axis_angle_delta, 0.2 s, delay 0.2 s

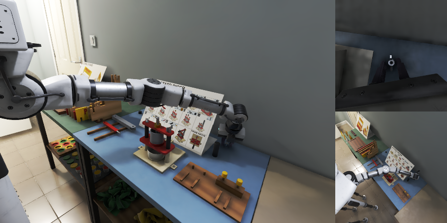R 817 -472 17, 42 6 -91, 14 -99 0, 28. Base. Camera 66 -458 456, 85 37 -38, 42 -91 6

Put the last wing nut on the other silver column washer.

position: 0.0 0.0 0.0; rotation: -0.37 -0.65 -0.67 0.1; gripper: 0.0
